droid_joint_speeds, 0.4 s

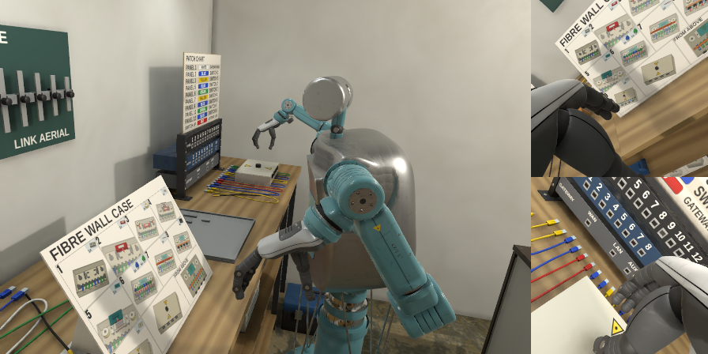R joints 118 114 -82 87 101 -79 -29, 325 -658 172, 1 -1 -100, 100 4 1, 44, tips 15 17 125, 21 76 125, 4 76 126. L joints -25 55 92 120 89 -107 -5, 271 541 199, 0 0 -100, -100 0 0, 96, tips 15 12 123, 21 -106 124, 4 -106 125. Torso joints 211. Base. Camera 305 1091 574, 0 -95 -30, -100 -3 8

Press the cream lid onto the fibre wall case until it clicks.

done
